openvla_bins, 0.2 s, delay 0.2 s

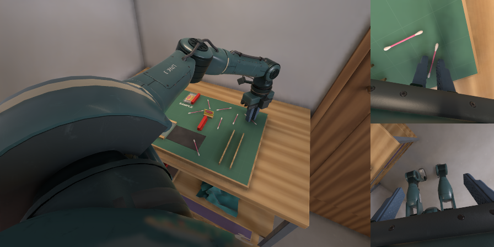R 314 177 163, 0 73 68, 53 58 -62, 110. L 270 -25 717, 0 73 68, 91 -29 31, 17. Base. Head 58 43. Camera 502, 0 -73 -68

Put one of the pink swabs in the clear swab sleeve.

128 128 128 128 128 128 255 128 127 127 128 128 128 1 128 128 128 128 128
